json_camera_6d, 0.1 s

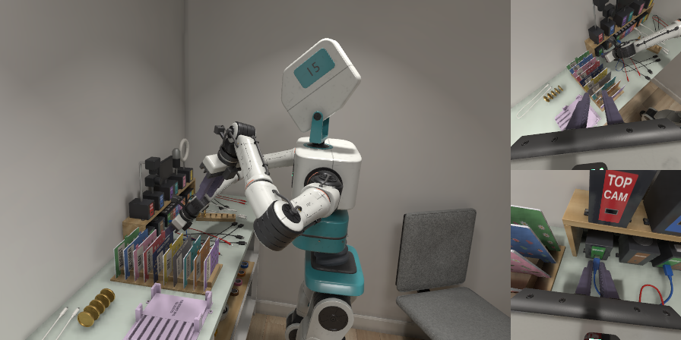R -406 293 1511, -71 63 31, 17 -28 95, 15. L -155 74 1103, -46 65 60, 68 -18 71, 30. Base. Camera 767, 5 -96 -29
{"right": {"position": [-0.406, 0.293, 1.511], "rotation": [-0.680, -0.727, -0.090, 0.171, -0.277, 0.945], "gripper": 0.015}, "left": {"position": [-0.155, 0.074, 1.103], "rotation": [-0.566, -0.741, 0.361, 0.682, -0.175, 0.710], "gripper": 0.030}, "base": [0.000, 0.000, 0.000]}

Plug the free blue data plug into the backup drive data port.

{"right": {"position": [-0.410, 0.290, 1.510], "rotation": [-0.669, -0.737, -0.097, 0.169, -0.278, 0.945], "gripper": 0.000}, "left": {"position": [-0.155, 0.074, 1.103], "rotation": [-0.566, -0.741, 0.361, 0.682, -0.175, 0.710], "gripper": 0.030}, "base": [0.000, 0.000, 0.000]}
